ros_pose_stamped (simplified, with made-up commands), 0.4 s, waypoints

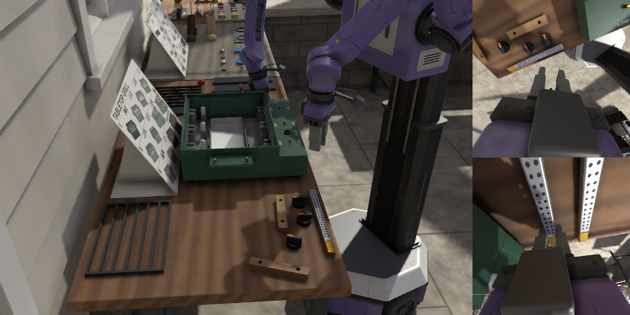R 320 -305 28, -26 13 -96, -44 -90 0, 20. L 491 246 196, 0 0 -100, -84 -54 0, 25. Base. Camera 1127 1092 814, -36 -76 -53, -90 44 -2
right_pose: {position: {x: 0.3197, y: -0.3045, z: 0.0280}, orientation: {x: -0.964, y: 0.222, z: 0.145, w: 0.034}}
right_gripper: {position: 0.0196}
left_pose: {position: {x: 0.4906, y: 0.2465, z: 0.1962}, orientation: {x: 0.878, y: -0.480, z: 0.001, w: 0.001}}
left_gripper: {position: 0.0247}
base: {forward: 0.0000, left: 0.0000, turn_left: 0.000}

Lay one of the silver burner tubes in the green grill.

right_pose: {position: {x: 0.3434, y: -0.2859, z: 0.1430}, orientation: {x: -0.964, y: 0.222, z: 0.144, w: 0.033}}
right_gripper: {position: 0.0002}
left_pose: {position: {x: 0.4903, y: 0.2464, z: 0.1963}, orientation: {x: 0.877, y: -0.481, z: 0.000, w: 0.004}}
base: {forward: -0.0002, left: 0.0000, turn_left: 0.000}
